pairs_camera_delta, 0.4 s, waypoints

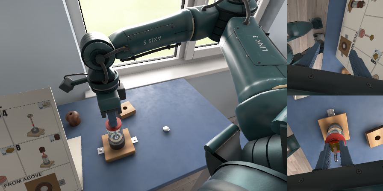R -93 70 414, 0 76 65, -35 -61 71, 19. L -287 176 233, 1 77 64, -30 -61 74, 66. Base. Head -35 40. Camera 467, 0 -77 -64

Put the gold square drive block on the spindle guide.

R: position x=+0 y=+0 z=+0 grip=+21 | L: position x=+0 y=+0 z=+0 | base forward=+0 left=+0 turn_left=+0.0
